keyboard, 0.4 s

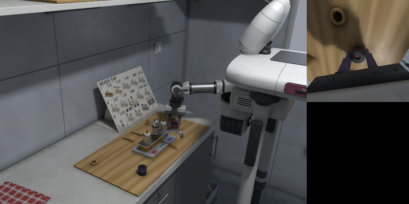R 139 769 1499, 0 100 0, 97 0 -23, 39. Base. Camera 801, 1 39 92, 100 -3 0

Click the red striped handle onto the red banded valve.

> a1 r25 s2 x39
